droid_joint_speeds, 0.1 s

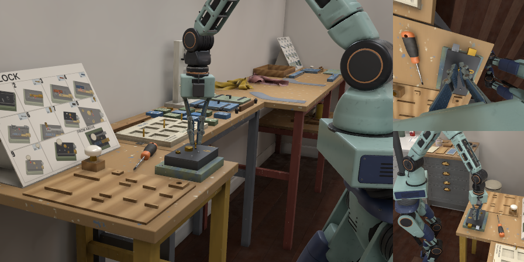R joints 33 35 -7 107 7 39 40, 402 -296 78, -1 1 -100, -100 -9 1, 7. Torso joints 387. Base. Camera 410 1008 429, -1 -97 -25, -100 0 4

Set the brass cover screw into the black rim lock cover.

[0.01, 0.04, 0.00, 0.00, 0.01, -0.04, -0.01, 1.00, 0.000, 0.000, 0.000, 0.00]
